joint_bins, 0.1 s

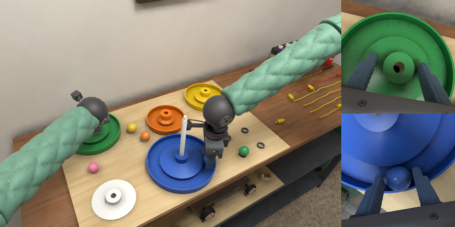R joints -40 127 29 132 100 -59 21, 570 -307 38, 0 0 -100, 64 -77 0, 43. L joints 96 15 -102 82 65 -56 59, 964 -131 53, 58 -21 -79, -34 -94 0, 62. Torso joints 529. Camera 346 165 686, 48 -57 -67, -75 -66 3

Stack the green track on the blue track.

128 128 128 128 128 128 128 99 128 128 128 128 128 128 128 75 128
